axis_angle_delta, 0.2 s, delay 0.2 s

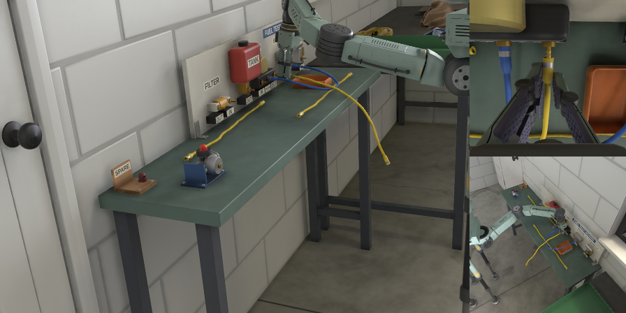R 876 19 884, 17 7 -98, 35 -94 0, 12. Base. Camera -573 1526 1361, 71 -61 -35, -67 -73 -9

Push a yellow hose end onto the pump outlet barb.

position: 0.6 0.2 0.0; rotation: 0.26 -0.96 -0.09 0.2; gripper: 0.0
base: 0.0 0.0 0.0
